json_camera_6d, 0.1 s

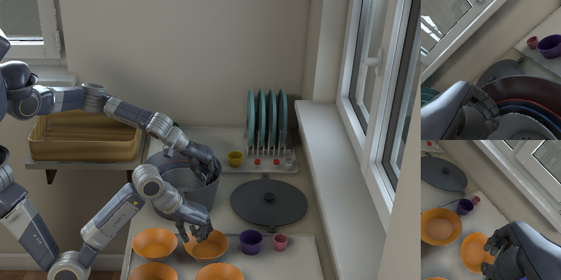R -47 256 1549, -2 86 51, 97 -12 23, 18, tips 15 31 125, 23 63 126, 7 63 126, -10 41 66, -21 39 60. L -18 123 1931, 14 83 54, -99 12 8, 3, tips 14 -38 124, 23 -56 126, 6 -56 125, -10 -41 59, -22 -39 54. Base. Camera 1206, 1 -86 -51
{"right": {"position": [-0.047, 0.256, 1.549], "rotation": [-0.258, -0.499, 0.827, 0.966, -0.119, 0.229], "gripper": 0.018, "thumb": [0.015, 0.031, 0.125], "index": [0.023, 0.063, 0.126], "middle": [0.007, 0.063, 0.126], "ring": [-0.010, 0.041, 0.066], "little": [-0.021, 0.039, 0.060]}, "left": {"position": [-0.018, 0.123, 1.931], "rotation": [-0.004, 0.544, -0.839, -0.989, 0.119, 0.083], "gripper": 0.003, "thumb": [0.014, -0.038, 0.124], "index": [0.023, -0.056, 0.126], "middle": [0.006, -0.056, 0.125], "ring": [-0.010, -0.041, 0.059], "little": [-0.022, -0.039, 0.054]}, "base": [0.000, 0.000, 0.000]}

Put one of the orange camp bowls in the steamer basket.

{"right": {"position": [-0.047, 0.256, 1.549], "rotation": [-0.258, -0.499, 0.827, 0.966, -0.119, 0.229], "gripper": 0.018, "thumb": [0.015, 0.031, 0.125], "index": [0.023, 0.063, 0.126], "middle": [0.007, 0.063, 0.126], "ring": [-0.010, 0.041, 0.066], "little": [-0.021, 0.039, 0.059]}, "left": {"position": [-0.018, 0.117, 1.927], "rotation": [-0.004, 0.544, -0.839, -0.989, 0.119, 0.082], "gripper": 0.005, "thumb": [0.015, -0.037, 0.124], "index": [0.023, -0.056, 0.126], "middle": [0.007, -0.057, 0.126], "ring": [-0.010, -0.040, 0.064], "little": [-0.021, -0.040, 0.057]}, "base": [0.000, 0.000, 0.000]}
